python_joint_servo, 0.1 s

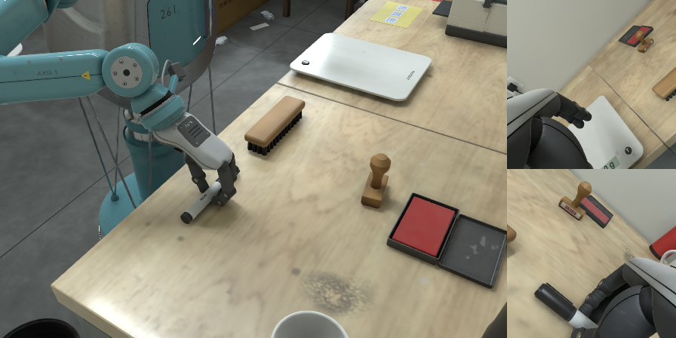R joints 57 80 -47 119 61 -62 44, 509 -371 15, 0 5 -100, 100 -3 0, 15, tips 15 28 124, 21 58 125, 4 59 125. L joints 136 22 -78 129 94 -100 107, 369 42 217, 0 0 -100, -100 0 0, 96, tips 15 12 123, 21 -106 124, 4 -106 125. Torso joints 211. Camera 859 -797 536, -41 63 -66, 85 53 -1
right.servo_j([1.003, 1.396, -0.815, 2.076, 1.066, -1.084, 0.762])
right.gripper.move(0.015)
right.move_thumb(0.015, 0.028, 0.124)
right.move_index(0.021, 0.058, 0.125)
right.move_middle(0.004, 0.059, 0.125)
left.servo_j([2.368, 0.384, -1.370, 2.248, 1.635, -1.746, 1.864])
left.gripper.move(0.096)
left.move_thumb(0.015, 0.012, 0.123)
left.move_index(0.021, -0.106, 0.124)
left.move_middle(0.004, -0.106, 0.125)
torso.move(0.211)

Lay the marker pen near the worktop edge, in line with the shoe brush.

right.servo_j([1.008, 1.396, -0.812, 2.076, 1.072, -1.090, 0.759])
right.gripper.move(0.018)
right.move_thumb(0.015, 0.027, 0.124)
right.move_index(0.021, 0.060, 0.125)
right.move_middle(0.004, 0.061, 0.125)
